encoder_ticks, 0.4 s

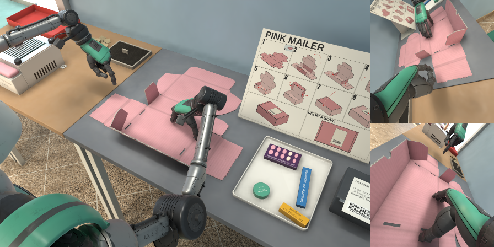R joints 59 14 -27 66 61 -83 -53, 619 -81 15, 2 2 -100, 27 96 3, 96, tips 16 -11 123, 21 106 124, 4 106 125, -13 107 122, -28 104 102. L joints 103 43 -95 58 114 -75 -60, 624 285 96, -6 21 -98, -31 93 21, 0, tips 32 -78 94, 29 -110 121, 5 -40 64, -10 -37 58, -22 -38 54. Torso joints 194. Base. Camera 30 -494 783, 57 40 -72, 53 -85 -5
2720,2205,1745,2804,2739,1099,1440,96,16,-11,123,21,106,124,4,106,125,-13,107,122,-28,104,102,3223,2540,970,2707,3346,1193,1365,0,32,-78,94,29,-110,121,5,-40,64,-10,-37,58,-22,-38,54,194,0,0,2048

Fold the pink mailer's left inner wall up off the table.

2720,2198,1734,2774,2728,1105,1435,96,19,-8,123,21,106,124,3,107,127,-13,107,122,-28,104,102,3189,2504,920,2607,3307,1175,1271,0,32,-78,94,29,-109,121,5,-40,64,-10,-37,58,-21,-37,55,194,0,0,2048
